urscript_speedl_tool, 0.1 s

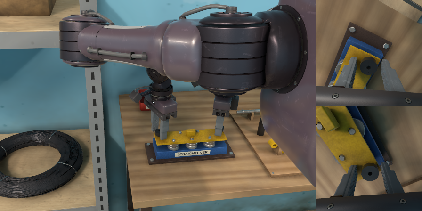R 208 581 885, 0 100 -1, 24 1 97, 40. L 21 580 856, 0 100 0, -51 0 86, 40. Base. Camera 656, 2 50 87, 100 -3 0

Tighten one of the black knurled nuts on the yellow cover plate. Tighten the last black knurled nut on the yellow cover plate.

speedl(in_tool([-0.003, -0.003, 0.001, 0.02, 0.01, -2.10]), a=5) # right
rq_move(162) # right
speedl(in_tool([0.000, 0.000, 0.000, 0.00, -0.02, -2.10]), a=5) # left
rq_move(163) # left
set_base([0.000, 0.000, 0.00])
